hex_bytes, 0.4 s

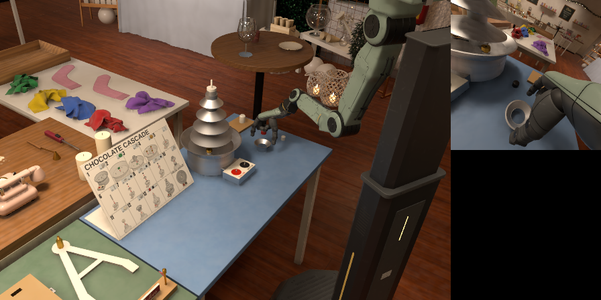R 206 1046 1654, -13 98 -17, -80 0 60, 66, tips 20 -2 149, 20 114 150, 8 52 89, -13 48 79. Base. Camera 1113, 2 56 83, 100 -3 0

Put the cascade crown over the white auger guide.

7C77F19E280F7EA7FF88580183D8078017C58078008007F2800800800800800800
